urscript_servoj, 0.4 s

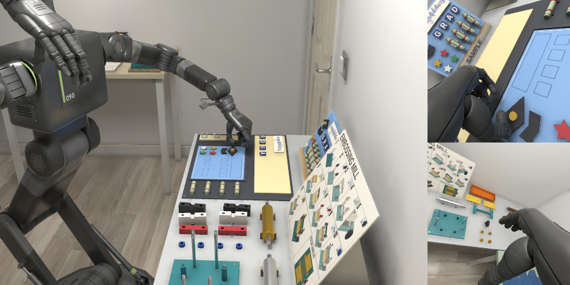R joints 115 58 -54 82 -101 114 -161, 425 -407 549, -1 0 -100, 100 0 -1, 96, tips 15 -12 123, 21 106 124, 4 106 125, -13 107 122, -28 104 102. L joints 6 70 -23 103 61 -41 9, 427 400 28, 2 -1 -100, -97 26 -2, 18, tips 17 -24 106, 17 -70 108, 6 -44 74, -10 -40 66, -21 -39 59. Torso joints 348. Base. Camera 1080 -1048 818, -42 80 -44, 89 45 -2
servoj([2.0006, 1.0183, -0.9351, 1.4264, -1.7630, 1.9914, -2.8131]) # right
rq_move(0) # right
set_thumb([0.015, -0.012, 0.123]) # right
set_index([0.021, 0.106, 0.124]) # right
set_middle([0.004, 0.106, 0.125]) # right
set_ring([-0.013, 0.107, 0.122]) # right
set_little([-0.028, 0.104, 0.102]) # right
servoj([0.1054, 1.2290, -0.3989, 1.8038, 1.0707, -0.7140, 0.1484]) # left
rq_move(208) # left
set_thumb([0.017, -0.024, 0.106]) # left
set_index([0.017, -0.070, 0.108]) # left
set_middle([0.006, -0.044, 0.074]) # left
set_ring([-0.010, -0.040, 0.066]) # left
set_little([-0.021, -0.039, 0.059]) # left
set_torso([0.348])
set_base([0.000, 0.000, 0.0000])

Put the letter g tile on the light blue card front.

servoj([0.2272, 1.0793, -0.3715, 1.6708, 0.7988, -0.8792, 0.4512]) # left
rq_move(207) # left
set_base([0.000, 0.000, -0.0001])
